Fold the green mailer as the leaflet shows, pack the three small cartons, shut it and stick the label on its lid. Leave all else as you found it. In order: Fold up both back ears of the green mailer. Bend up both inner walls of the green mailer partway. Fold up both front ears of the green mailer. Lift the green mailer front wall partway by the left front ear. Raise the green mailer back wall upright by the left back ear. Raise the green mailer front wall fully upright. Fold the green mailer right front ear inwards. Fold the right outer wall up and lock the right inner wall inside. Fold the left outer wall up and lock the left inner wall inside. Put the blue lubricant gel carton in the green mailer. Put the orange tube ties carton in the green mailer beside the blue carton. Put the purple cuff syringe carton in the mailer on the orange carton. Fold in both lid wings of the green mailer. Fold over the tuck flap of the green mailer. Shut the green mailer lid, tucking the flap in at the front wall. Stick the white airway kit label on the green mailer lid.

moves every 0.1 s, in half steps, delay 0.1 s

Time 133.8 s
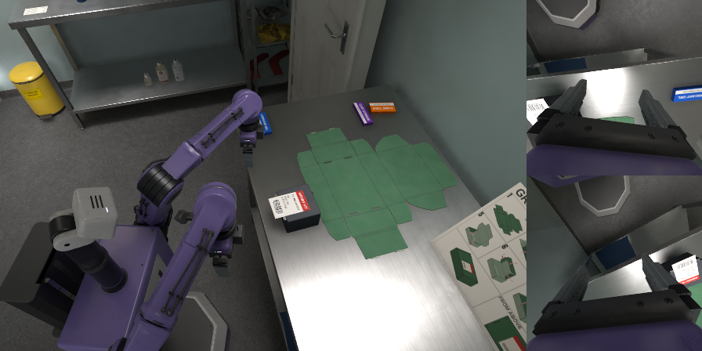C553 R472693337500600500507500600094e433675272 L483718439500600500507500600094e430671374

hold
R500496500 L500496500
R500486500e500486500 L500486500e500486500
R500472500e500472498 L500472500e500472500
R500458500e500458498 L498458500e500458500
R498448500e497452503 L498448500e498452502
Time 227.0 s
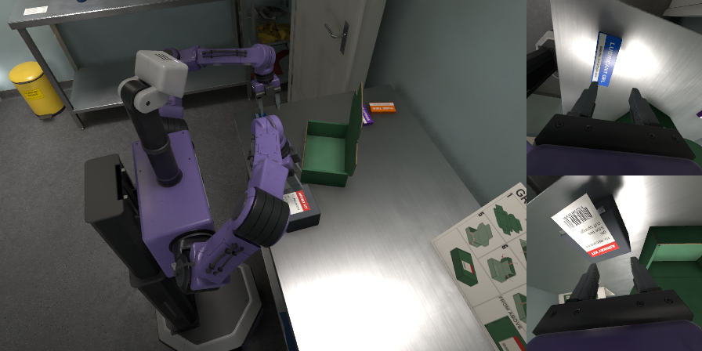C553 R520711405542590492501508600057e494636329 L497727501509598485595496531057e409684516

L483536502
hold
hold
L498500500
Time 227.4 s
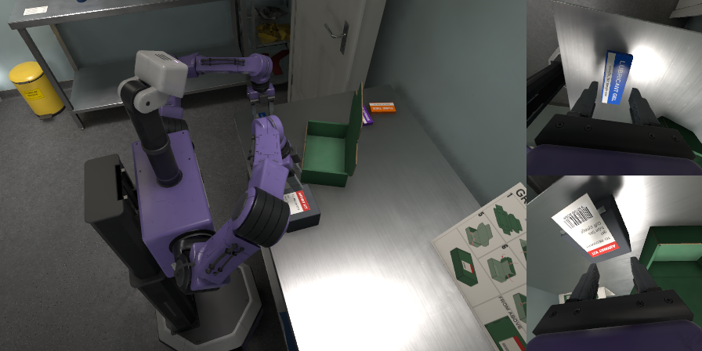C553 R520711405542590492501508600057e494636329 L492736502503599487597500523057e407689517

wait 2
R498500500
R497498497 L498498498
R495496497 L497496497
R495496497
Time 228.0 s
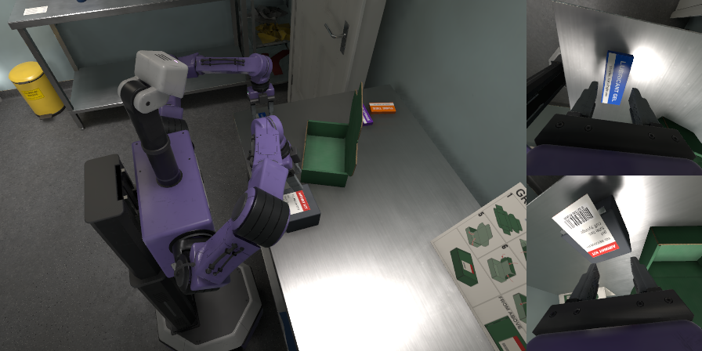C553 R520711405542590492501508600057e494636329 L492736502503599487597500523057e407689517

hold
hold
hold
L498520500500498500506
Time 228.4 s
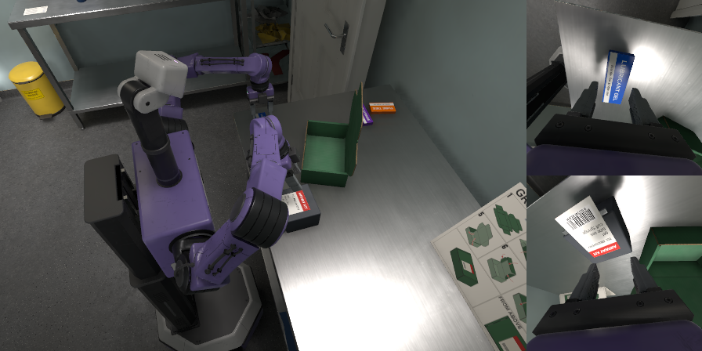C553 R519711404542590492501508600057e493636329 L491735502503599487597500523057e407690517

L498538500
L498552500
L500552500
L500536500
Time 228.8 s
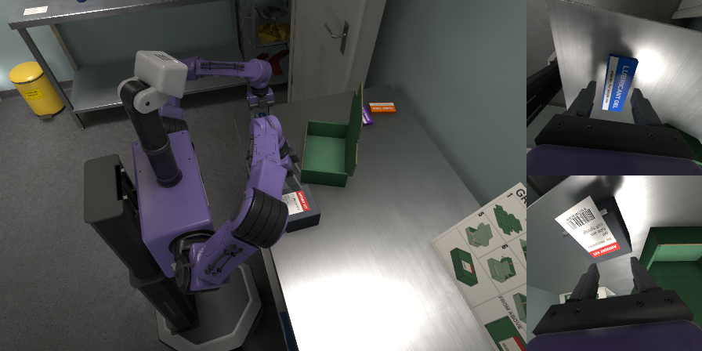C553 R519711404542590492501508600057e493636329 L491742502503599487597500524063e406691517

hold
hold
hold
hold
hold
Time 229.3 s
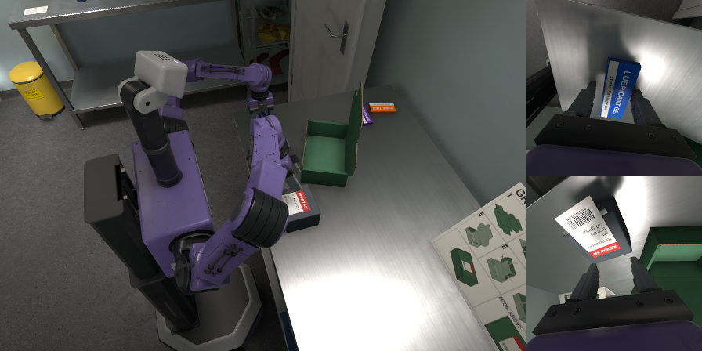C553 R519711404542590492501508600057e493636329 L491745502503599487597500524063e406693517

L500500500500500500497
hold
L500500500500500500497
hold
L500500500500500500497
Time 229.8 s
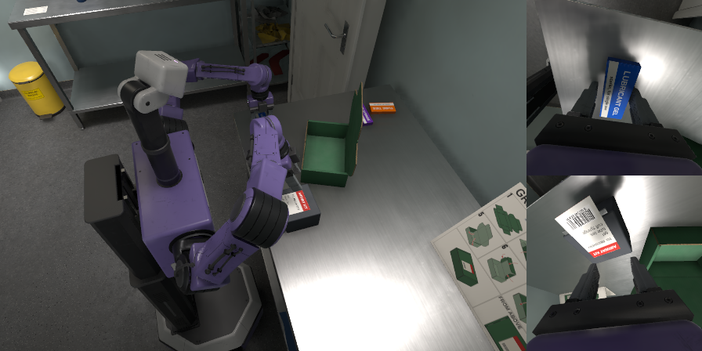C553 R519711404542590492501508600057e493636329 L491745502503599487597500524056e406693517

hold
L500498498500500500497
hold
L500500500500500500497
